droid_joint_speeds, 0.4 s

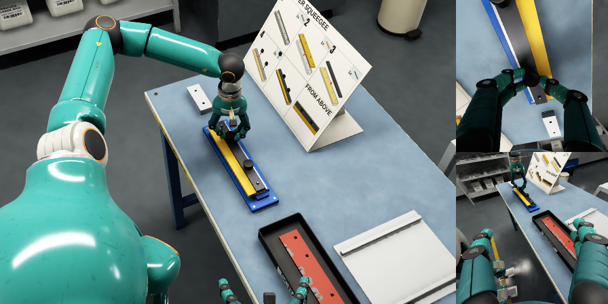R joints 30 32 -3 143 76 -82 80, 335 -46 242, 24 86 -45, 96 -26 2, 126, tips 0 -75 146, 12 74 147, -12 74 147. L joints 41 94 -44 101 -87 73 -169, 393 480 69, 0 -1 -100, -99 15 0, 18, tips 0 19 146, 12 -18 147, -12 -15 146. Torso joints 470. Base. Camera 178 -422 1120, 14 62 -77, 98 -22 1

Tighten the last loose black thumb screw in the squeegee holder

[0.00, 0.00, 0.00, 0.00, 0.00, 0.00, 0.00, 0.00, 0.000, 0.000, 0.000, 0.000, 0.000, 0.000, 0.000, 0.000, 0.000, 0.00, 0.00, 0.00, 0.00, 0.00, 0.00, 0.10, 0.83, 0.000, 0.035, 0.011, 0.000, -0.031, 0.010, 0.000, -0.023, 0.007, 0.000, 0.000, 0.000, 0.000]
